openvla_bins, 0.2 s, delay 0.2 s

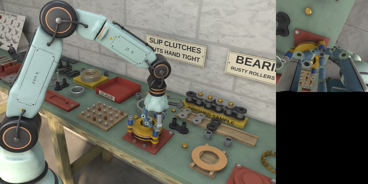R 68 133 969, -1 87 49, -76 32 -57, 17, tips 0 -16 147, 14 8 147, -15 9 147. Base. Camera 707, 0 -87 -49

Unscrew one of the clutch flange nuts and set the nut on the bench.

128 128 128 128 78 100 0 128 130 127 128 127 127 129 127 128 128 128 128
